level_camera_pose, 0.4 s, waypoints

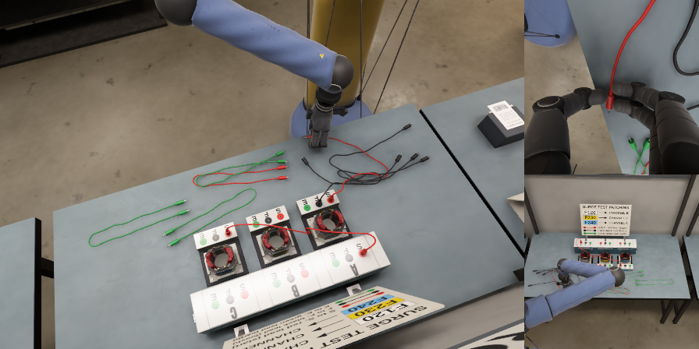R 143 989 663, -9 100 -1, 6 0 -100, 6, tips 0 -17 159, 15 10 160, -15 13 160. Base. Camera 992, -4 89 46, 100 5 0
R536747416491600499506500400006t500500500i500500500m500500500 B500500500

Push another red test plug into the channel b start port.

R536744416491600499506500400000t500504498i500499500m500497499
